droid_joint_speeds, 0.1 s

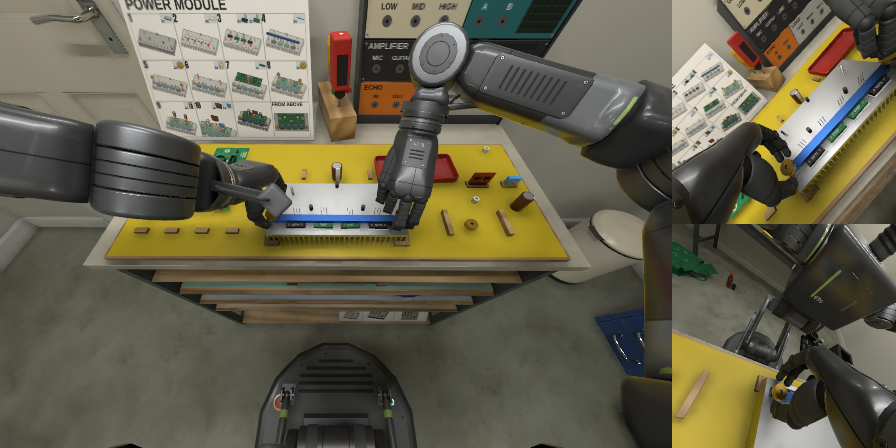R joints 109 34 -89 94 133 -102 -100, 417 -122 77, 0 0 -100, -97 25 0, 29, tips 14 25 125, 24 68 125, 6 68 125, -10 40 66, -21 39 60. L joints 151 41 -128 139 70 -55 88, 416 119 76, 0 0 -100, -97 25 0, 29, tips 15 -25 124, 23 -69 125, 7 -69 125, -10 -40 66, -21 -39 60. Torso joints 149. Base. Head 0 45. Camera 180 1 410, 54 0 -84, 0 -100 0

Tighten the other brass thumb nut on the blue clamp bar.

[0.68, -0.51, -0.88, 0.03, -0.03, -0.32, -1.94, 0.70, 0.000, 0.000, 0.000, 0.000, 0.000, 0.000, 0.000, 0.000, 0.000, 0.000, 0.000, 0.000, 0.000, 0.000, 0.000, -0.03, -0.91, 0.22, -0.29, 0.77, -1.10, 2.07, 0.70, 0.000, 0.000, 0.000, 0.000, 0.000, 0.000, 0.000, 0.000, 0.000, 0.000, 0.000, 0.000, 0.000, 0.000, 0.000, 0.001, 0.000, 0.000, 0.00, 0.00, 0.00]
